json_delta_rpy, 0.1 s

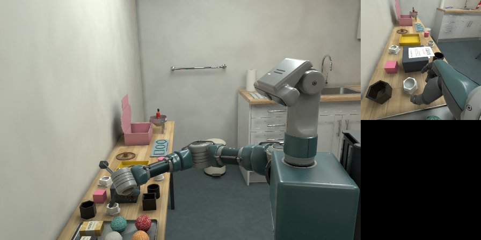R 669 -247 894, 54 -14 -83, -25 -97 0, 49, tips 15 3 124, 15 90 126, 6 44 75, -10 40 66, -21 39 60. Base. Camera 181 714 1501, 22 -94 -27, -98 -22 -4

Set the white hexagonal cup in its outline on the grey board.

{"arm": {"position": {"x": 2.9, "y": -1.1, "z": -2.9}, "grip": 0.47, "thumb": {"thumb_x": 0.0, "thumb_y": 2.6, "thumb_z": 0.0}, "index": {"index_x": 0.2, "index_y": -2.3, "index_z": 0.3}}}
